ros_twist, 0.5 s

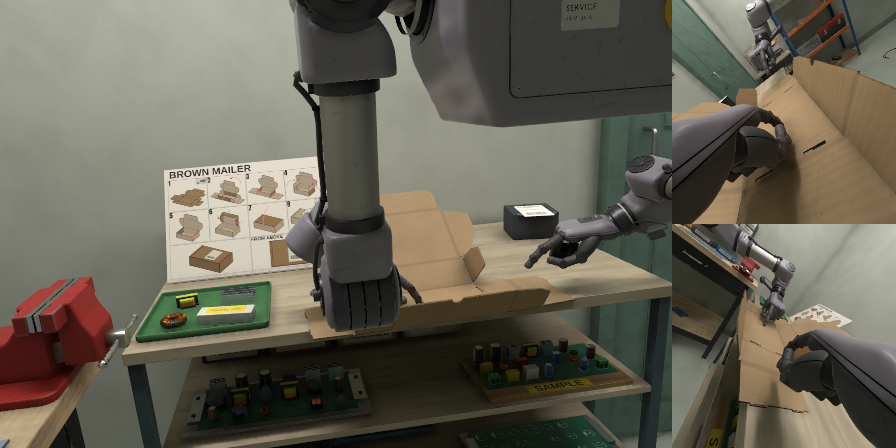R 383 -227 891, 13 35 -93, 31 87 38, 0, tips 32 78 94, 26 110 121, 5 40 64, -11 37 59, -27 36 54. L 396 121 846, 2 -19 -98, -14 97 -19, 0, tips 33 -78 95, 27 -112 121, 5 -40 64, -11 -37 59, -27 -36 54. Base. Camera -489 296 1268, 96 -9 -25, -12 -99 -8

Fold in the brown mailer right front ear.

right_twist: {linear: {x: -0.153, y: 0.024, z: -0.074}, angular: {x: 0.02, y: -0.33, z: 0.00}}
right_gripper: {position: 0.000}
right_thumb: {thumb_x: 0.000, thumb_y: 0.000, thumb_z: 0.000}
right_index: {index_x: 0.000, index_y: 0.000, index_z: 0.000}
right_middle: {middle_x: 0.000, middle_y: 0.000, middle_z: 0.000}
right_ring: {ring_x: 0.000, ring_y: 0.000, ring_z: 0.000}
right_little: {little_x: 0.000, little_y: 0.000, little_z: 0.000}
left_twist: {linear: {x: 0.000, y: 0.000, z: 0.000}, angular: {x: 0.00, y: 0.00, z: 0.00}}
left_gripper: {position: 0.000}
left_thumb: {thumb_x: 0.000, thumb_y: 0.000, thumb_z: 0.000}
left_index: {index_x: 0.000, index_y: 0.000, index_z: 0.000}
left_middle: {middle_x: 0.000, middle_y: 0.000, middle_z: 0.000}
left_ring: {ring_x: 0.000, ring_y: 0.000, ring_z: 0.000}
left_little: {little_x: 0.000, little_y: 0.000, little_z: 0.000}
cmd_vel: {linear: {x: 0.000, y: 0.000}, angular: {z: 0.000}}
